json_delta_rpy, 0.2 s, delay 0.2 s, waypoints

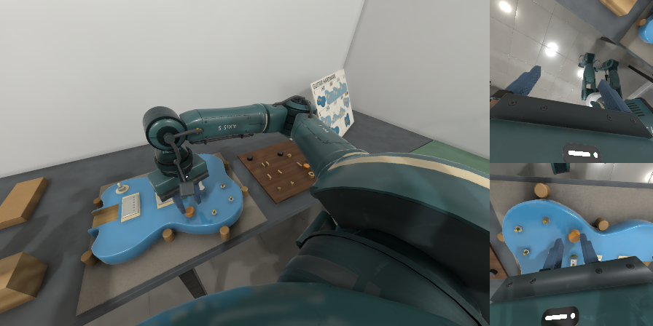R 377 -137 81, 0 0 -100, 0 100 0, 32. L 280 369 339, 0 0 -100, 0 -100 0, 110. Base. Head -43 39. Camera 92 -59 424, 56 -53 -63, -69 -73 0

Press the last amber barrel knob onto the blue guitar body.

{"right": {"position": {"x": -7.9, "y": -37.0, "z": 19.5}, "rotation": {"roll": 0.0, "pitch": -0.1, "yaw": 3.8}, "grip": 0.32}, "left": {"position": {"x": -0.2, "y": -0.2, "z": 0.1}}, "base": {"forward": -0.2, "left": 0.2, "turn_left": 0.0}, "head": {"pan": 0.1, "tilt": 0.0}}
